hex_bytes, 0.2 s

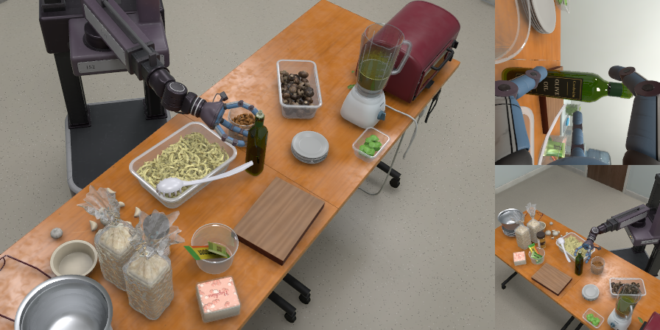R 78 1277 1251, 92 19 -34, -2 -85 -52, 101, tips 0 -58 147, 51 30 147, -51 30 147. Camera 2198, 5 75 65, 100 -6 0

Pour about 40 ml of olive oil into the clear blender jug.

7F67F59348397D380559780080D8007F37FA80080D7FA800
